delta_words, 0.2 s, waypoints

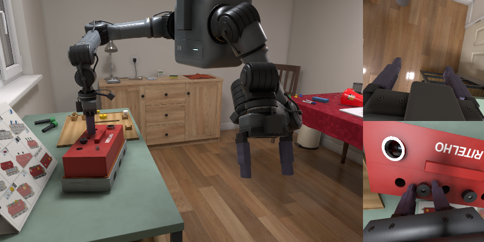R -357 367 1029, 0 100 0, 38 0 -92, 35. L 187 284 533, 5 90 -44, -95 -9 -29, 94. Base. Camera 511, 0 31 95, 100 -1 0

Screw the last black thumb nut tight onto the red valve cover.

R right 0 ccw 6 L right 0
